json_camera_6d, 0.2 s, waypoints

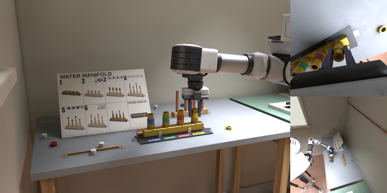R 223 80 1268, 2 97 24, 100 -4 7, 30. Base. Camera 1292, -2 -97 -24
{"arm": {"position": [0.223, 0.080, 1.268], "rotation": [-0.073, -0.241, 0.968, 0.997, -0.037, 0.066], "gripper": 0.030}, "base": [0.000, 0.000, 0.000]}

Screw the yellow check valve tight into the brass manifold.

{"arm": {"position": [0.223, 0.080, 1.268], "rotation": [-0.074, -0.241, 0.968, 0.997, -0.037, 0.067], "gripper": 0.040}, "base": [0.000, 0.000, 0.000]}
